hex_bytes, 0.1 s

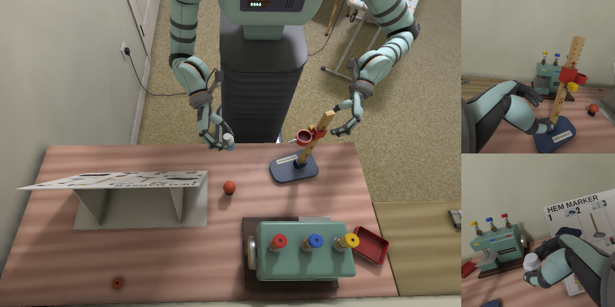R -2 582 341, 75 53 -39, -47 1 -88, 25, tips 13 17 104, 21 55 105, 6 55 105. L 300 597 408, -78 57 -26, -28 6 96, 38, tips 13 -14 105, 20 -65 105, 5 -65 106. Base. Camera 757, 1 89 46, 100 -1 0

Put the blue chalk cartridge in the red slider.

8FD78E8558548037BCE03800800800800800800800800800800800800800800800868800800800800800800800800800800800800
